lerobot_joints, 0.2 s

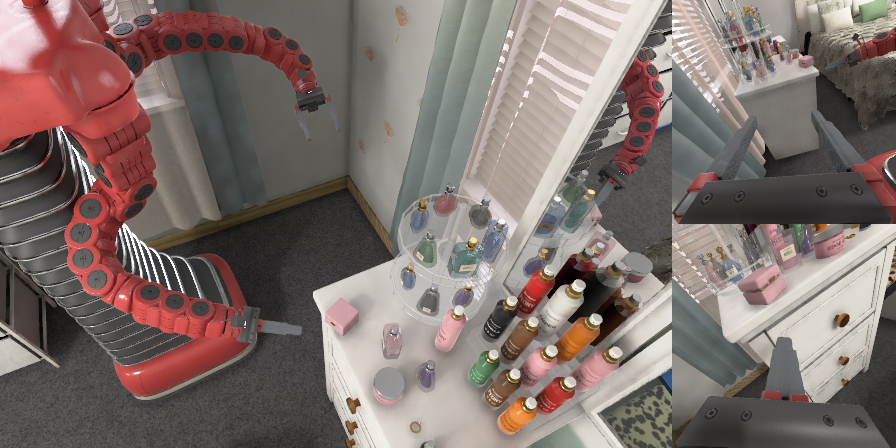R joints 67 -7 35 27 -41 8 -52, 318 -532 733, 85 -41 -33, -53 -72 -45, 0. L joints 41 32 -26 -7 78 -27 58, 624 -80 902, -12 -94 -33, -97 18 -14, 80. Torso joints 580. Camera 194 -988 1726, 29 55 -78, 89 -47 -1
{"right_j1.pos": 66.9, "right_j2.pos": -6.7, "right_j3.pos": 35.0, "right_j4.pos": 26.6, "right_j5.pos": -41.1, "right_j6.pos": 8.2, "right_j7.pos": -52.4, "right_grip.pos": 0, "left_j1.pos": 40.7, "left_j2.pos": 31.7, "left_j3.pos": -25.9, "left_j4.pos": -7.1, "left_j5.pos": 77.6, "left_j6.pos": -26.8, "left_j7.pos": 58.0, "left_grip.pos": 100, "t1.pos": 580.3}

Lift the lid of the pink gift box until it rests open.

{"right_j1.pos": 71.9, "right_j2.pos": -5.2, "right_j3.pos": 35.4, "right_j4.pos": 28.2, "right_j5.pos": -58.7, "right_j6.pos": 9.4, "right_j7.pos": -32.0, "right_grip.pos": 0, "left_j1.pos": 40.3, "left_j2.pos": 32.4, "left_j3.pos": -31.3, "left_j4.pos": -7.3, "left_j5.pos": 79.9, "left_j6.pos": -23.6, "left_j7.pos": 59.7, "left_grip.pos": 100, "t1.pos": 580.2}
